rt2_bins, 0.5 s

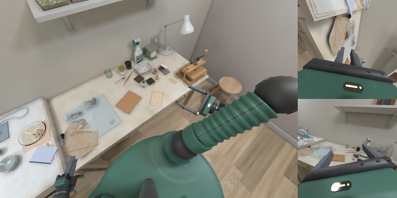R 240 -419 1098, 94 32 -7, 32 -88 34, 110. L 379 303 878, 84 -37 -39, 33 -21 92, 24. Base. Camera 86 -41 1639, 41 -31 -86, -60 -80 0

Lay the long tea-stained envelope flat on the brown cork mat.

0 128 128 128 128 128 128 0 126 143 92 122 135 133 199 128 128 128
